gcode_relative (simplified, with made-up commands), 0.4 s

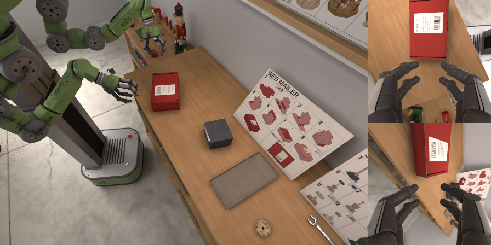R 370 -77 163, 71 -2 -71, 71 -2 71, 44, tips 19 -30 146, 18 30 147, -18 31 147, -18 -30 147. L 498 190 202, 15 -26 -95, -99 3 -16, 44, tips 18 30 147, 18 -30 147, -18 -30 147, -18 30 147. Base. Camera 601 -758 870, 1 57 -82, 100 -8 -4

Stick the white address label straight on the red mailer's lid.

T1 G91 G1 X-2.6 Y-0.2 Z1.1 A0.0 B0.0 C0.0 S44.5
